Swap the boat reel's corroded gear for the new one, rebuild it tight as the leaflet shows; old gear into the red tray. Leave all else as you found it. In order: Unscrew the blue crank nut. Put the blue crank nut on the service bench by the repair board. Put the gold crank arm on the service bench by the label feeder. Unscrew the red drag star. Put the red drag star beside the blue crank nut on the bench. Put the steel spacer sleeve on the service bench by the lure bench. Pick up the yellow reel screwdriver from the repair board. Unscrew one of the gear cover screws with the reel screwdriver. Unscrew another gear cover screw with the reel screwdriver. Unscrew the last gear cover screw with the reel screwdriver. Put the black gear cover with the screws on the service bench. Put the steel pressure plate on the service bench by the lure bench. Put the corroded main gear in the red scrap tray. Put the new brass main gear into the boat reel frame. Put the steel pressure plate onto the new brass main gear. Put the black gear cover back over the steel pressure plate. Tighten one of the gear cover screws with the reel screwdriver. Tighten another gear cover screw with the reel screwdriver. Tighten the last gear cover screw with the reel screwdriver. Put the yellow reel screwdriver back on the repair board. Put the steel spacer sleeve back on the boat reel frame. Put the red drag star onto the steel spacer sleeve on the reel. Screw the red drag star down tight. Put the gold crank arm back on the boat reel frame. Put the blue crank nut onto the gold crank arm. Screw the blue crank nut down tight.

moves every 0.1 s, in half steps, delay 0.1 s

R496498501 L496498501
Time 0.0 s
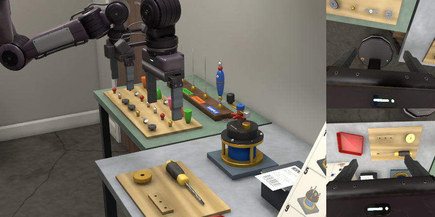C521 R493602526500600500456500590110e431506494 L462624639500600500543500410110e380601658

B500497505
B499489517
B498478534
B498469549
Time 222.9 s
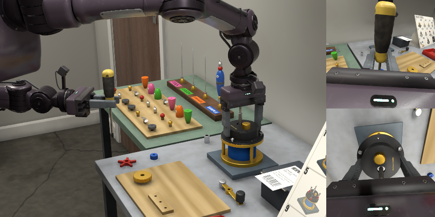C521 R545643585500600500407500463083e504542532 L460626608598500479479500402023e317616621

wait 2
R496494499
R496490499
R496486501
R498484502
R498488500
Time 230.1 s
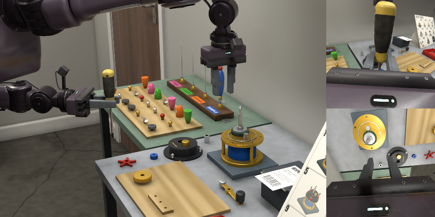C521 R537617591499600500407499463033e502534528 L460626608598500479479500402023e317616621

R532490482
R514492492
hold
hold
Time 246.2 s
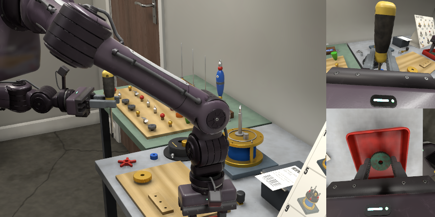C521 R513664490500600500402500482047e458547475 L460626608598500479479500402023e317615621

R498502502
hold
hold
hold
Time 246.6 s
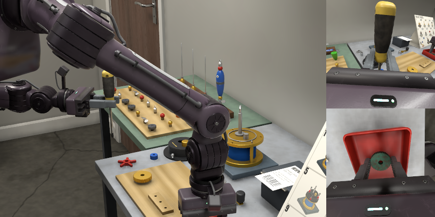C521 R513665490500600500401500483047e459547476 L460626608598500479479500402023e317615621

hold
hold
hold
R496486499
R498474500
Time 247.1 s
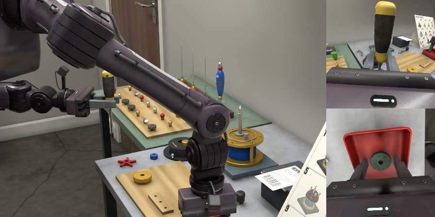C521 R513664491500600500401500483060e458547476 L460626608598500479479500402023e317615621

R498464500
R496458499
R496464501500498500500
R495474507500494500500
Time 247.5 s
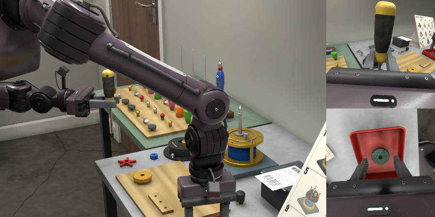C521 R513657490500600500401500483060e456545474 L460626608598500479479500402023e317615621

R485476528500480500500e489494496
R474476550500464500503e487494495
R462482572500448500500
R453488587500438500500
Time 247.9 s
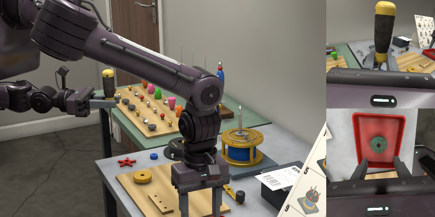C521 R508652501500600500409500458060e453542474 L460626607598500479479500402023e317615621

R452490593500434500500
R454492593500432500500e517500505
R452494593502432500500
R451492594502432500500
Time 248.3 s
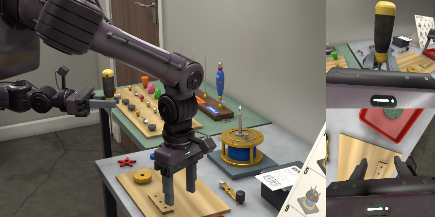C521 R498651521500600500442500419063e457541475 L460626608598500479479500402023e317615621

R449492594500432500500
R451492595500432500500
R452492593500434500500
R452492591500434500500
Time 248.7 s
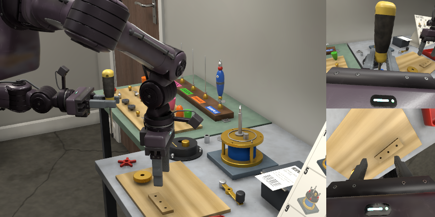C521 R488649542500600500490500400063e470542481 L460626608598500479479500402023e317615621

R452492591502434500500
R456492583502440500500
R466494561500456500500
R476496538500472500500
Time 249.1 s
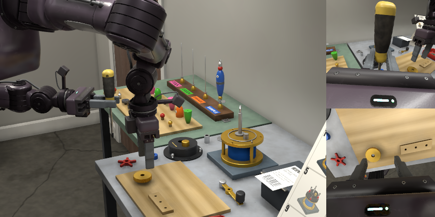C521 R480648558500600500531500405063e482546491 L460626608598500479479500402023e317615621

R488496518500486500500
hold
hold
hold
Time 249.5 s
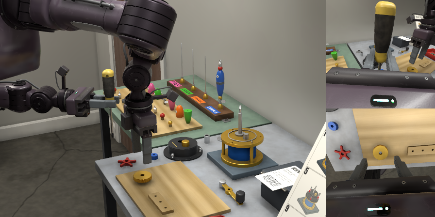C521 R478648562500600500539500408063e486547496 L460626607598500479479500402023e317615621

hold
hold
R498500500
hold
R498500500
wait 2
R496508501
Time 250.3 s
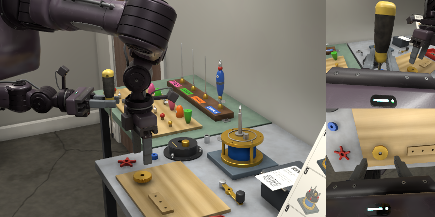C521 R478648562500600500539500408063e486547496 L460626608598500479479500402023e317615621

R494520501
R496536499
R496548499
R496548499
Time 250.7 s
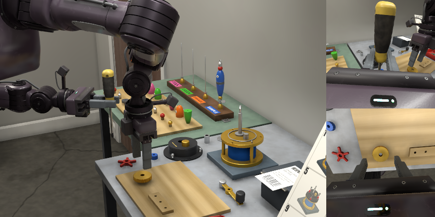C521 R478654562500600500539500408063e489549499 L460626608598500479479500402023e317615621

R498540500
R498526500
R496512501
hold
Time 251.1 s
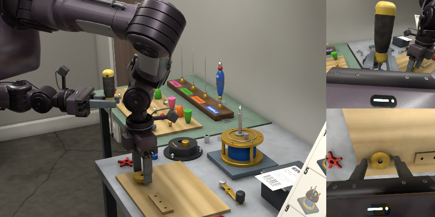C521 R478662562500600500539500408063e491551501 L460626608598500479479500402023e317615621

hold
R498498500500500498460
R498498500500500500460
R498498500500500500460
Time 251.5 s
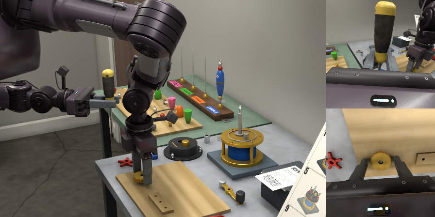C521 R478662562500600500539500408063e491551501 L460626608598500479479500402023e317615621

hold
hold
R496498499500500500460
R496498499500500500490
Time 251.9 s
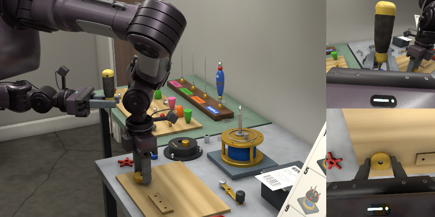C521 R478662562500600500539500408047e491551501 L460626608598500479479500402023e317615621

R498498500500500500490
R498498500500500500490
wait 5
R498486500
R498472500
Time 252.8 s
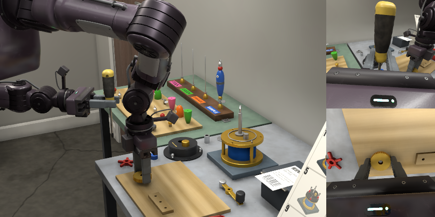C521 R478662562500600500539500408047e491551501 L460626608598500479479500402023e317615621

R498470500
R498472500500498500500
R507462505500492500500
R520450510500484500500
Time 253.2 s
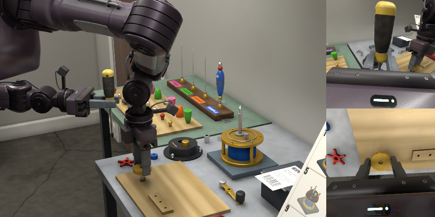C521 R478656562500600500540500408047e489549499 L460626608598500479479500402023e317615621

R542446516500470500500
R561446524500458500500
R572448530500450500500
R573448532500446498500
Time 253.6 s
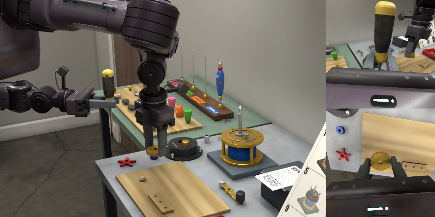C521 R489644566499600500562501422047e488548498 L460626608598500479479500402023e317615621

R574448530500446498500
R574446530498446500500e523494529
R574446530498446500500e525490537 Le502496500
R573448532500448498500e524490535
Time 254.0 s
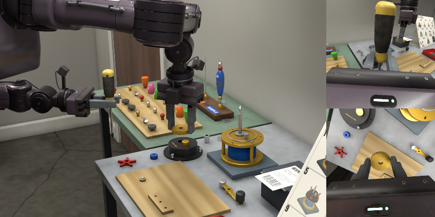C521 R506633573499600500589501454047e492547503 L460626608598500479479500402023e317615621

R568454529500452498500e521482537 Le502504500
R563458524500454500500e519470540
R566458525500454500500e519464540
R572462530500450498500e521466551
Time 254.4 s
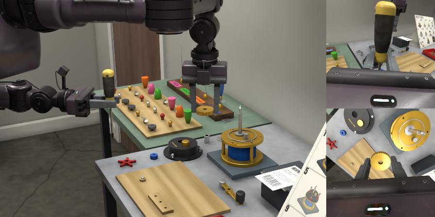C521 R521624579499600500599501489047e497543511 L460626608598500479479500402023e317614621

R579466534500448498500e521462561
R579472532498448498500e519454571
R566476527500458498500e513462561
R543482519500470498500
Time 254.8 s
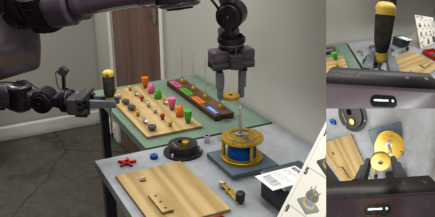C521 R540617587499600500596501529047e501532526 L461626608598500479479500402023e317615621

R523490508500484498500
R506494501500494500500
hold
hold
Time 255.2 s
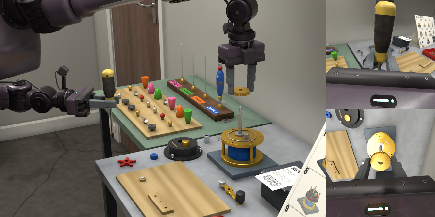C521 R544616588500600500593500537047e502531529 L460626607598500479479500402023e317615621

hold
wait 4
R494504499
R494510499
R496522499
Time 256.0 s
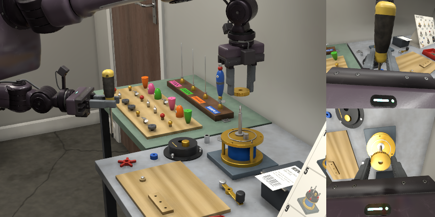C521 R543617588499600500593501537047e502532529 L460626608598500479479500402023e317615621

R498532500
R498538500
R496536499500500498500
R496532499
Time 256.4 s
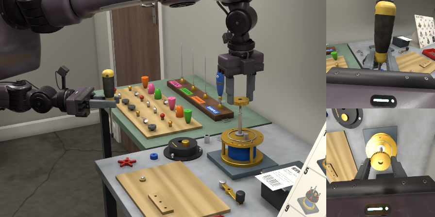C521 R543625587500600500593501537047e503535530 L460626608598500479479500402023e317615621

R496528501
R496528501
R498532500
R498550500
